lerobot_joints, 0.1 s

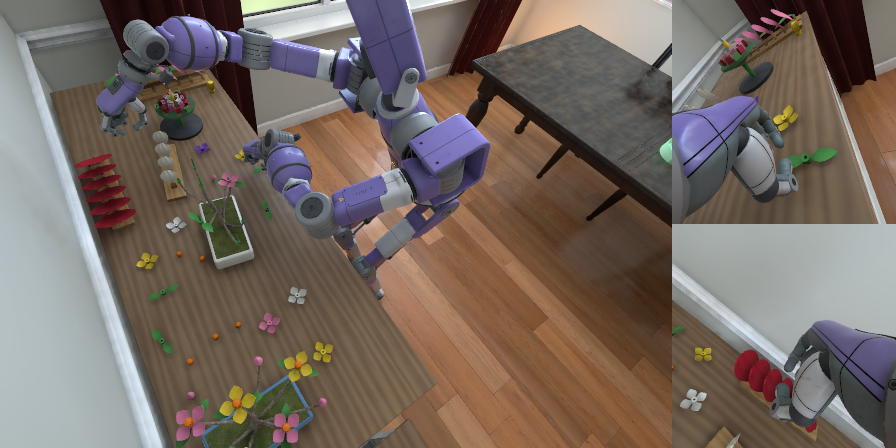R joints 123 37 -69 61 75 -71 8, 711 -234 294, 5 1 -100, 96 26 5, 9, tips 17 30 106, 17 65 108, 6 43 74, -10 40 66. L joints 97 -5 -93 90 41 -57 41, 392 -263 35, 3 -4 -100, -45 89 -5, 9, tips 17 -30 106, 18 -64 108, 6 -43 74, -10 -40 66. Torso joints 363. Base. Camera 594 555 923, -32 -46 -83, -90 43 11
{"right_j1.pos": 123.4, "right_j2.pos": 36.7, "right_j3.pos": -68.8, "right_j4.pos": 61.0, "right_j5.pos": 74.8, "right_j6.pos": -71.0, "right_j7.pos": 7.9, "right_grip.pos": 10, "right_thumb_x.pos": 17.4, "right_thumb_y.pos": 29.5, "right_thumb_z.pos": 106.4, "right_index_x.pos": 17.5, "right_index_y.pos": 64.5, "right_index_z.pos": 108.0, "right_middle_x.pos": 5.8, "right_middle_y.pos": 43.1, "right_middle_z.pos": 73.7, "right_ring_x.pos": -10.1, "right_ring_y.pos": 40.2, "right_ring_z.pos": 65.7, "left_j1.pos": 97.3, "left_j2.pos": -5.4, "left_j3.pos": -93.2, "left_j4.pos": 90.2, "left_j5.pos": 41.1, "left_j6.pos": -57.2, "left_j7.pos": 41.0, "left_grip.pos": 9, "left_thumb_x.pos": 17.5, "left_thumb_y.pos": -30.2, "left_thumb_z.pos": 106.0, "left_index_x.pos": 17.8, "left_index_y.pos": -64.0, "left_index_z.pos": 107.6, "left_middle_x.pos": 6.4, "left_middle_y.pos": -43.4, "left_middle_z.pos": 73.9, "left_ring_x.pos": -10.1, "left_ring_y.pos": -40.1, "left_ring_z.pos": 66.0, "t1.pos": 363.0, "forward.pos": 0.0, "left.pos": 0.0, "turn_left.pos": 0.0}

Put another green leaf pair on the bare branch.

{"right_j1.pos": 123.5, "right_j2.pos": 36.7, "right_j3.pos": -68.7, "right_j4.pos": 61.0, "right_j5.pos": 74.8, "right_j6.pos": -71.0, "right_j7.pos": 7.9, "right_grip.pos": 10, "right_thumb_x.pos": 17.4, "right_thumb_y.pos": 29.6, "right_thumb_z.pos": 106.3, "right_index_x.pos": 17.3, "right_index_y.pos": 64.4, "right_index_z.pos": 107.9, "right_middle_x.pos": 5.7, "right_middle_y.pos": 43.2, "right_middle_z.pos": 73.9, "right_ring_x.pos": -10.1, "right_ring_y.pos": 40.1, "right_ring_z.pos": 64.9, "left_j1.pos": 96.5, "left_j2.pos": -5.7, "left_j3.pos": -93.1, "left_j4.pos": 90.0, "left_j5.pos": 40.3, "left_j6.pos": -57.4, "left_j7.pos": 41.1, "left_grip.pos": 9, "left_thumb_x.pos": 17.5, "left_thumb_y.pos": -30.1, "left_thumb_z.pos": 106.0, "left_index_x.pos": 17.8, "left_index_y.pos": -64.0, "left_index_z.pos": 107.5, "left_middle_x.pos": 6.5, "left_middle_y.pos": -44.0, "left_middle_z.pos": 73.7, "left_ring_x.pos": -10.1, "left_ring_y.pos": -40.1, "left_ring_z.pos": 66.1, "t1.pos": 362.9, "forward.pos": 0.0, "left.pos": 0.0, "turn_left.pos": 0.0}
